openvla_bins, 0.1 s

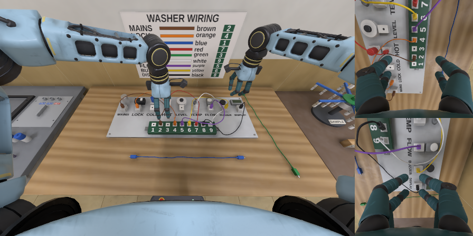R 273 -129 557, -1 57 82, 0 -82 57, 20, tips 19 -18 131, 19 18 131, -19 18 131, -19 -18 131. L -55 -52 499, 2 57 82, 0 82 -57, 85, tips 19 51 132, 19 -51 131, -19 -58 131, -19 56 131. Base. Camera 560, 0 -58 -81

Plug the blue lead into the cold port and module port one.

128 131 115 128 128 128 46 128 128 128 128 128 128 128 128 128 128 128 128 128 123 121 128 128 128 195 128 128 128 128 128 128 128 129 128 128 128 128 128 128 128
